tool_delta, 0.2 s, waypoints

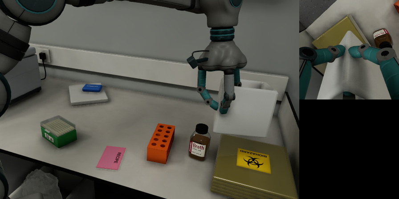R 209 297 617, 11 99 -10, -6 11 99, 15, tips 0 -19 177, 10 2 173, -21 12 178. Camera 569, 1 42 91, 100 -3 0

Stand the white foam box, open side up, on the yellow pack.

R482477534489498515485t497518489i489497494m527478478
